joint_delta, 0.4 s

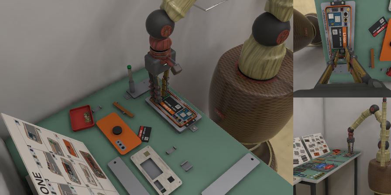R joints 6 -5 33 105 0 47 77, 484 -48 894, 0 0 -100, 99 11 0, 24. Torso joints 94. Base. Camera 843 512 1567, -33 -61 -72, -86 51 -4

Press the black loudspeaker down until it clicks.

R500502502500500497500485 B500500500
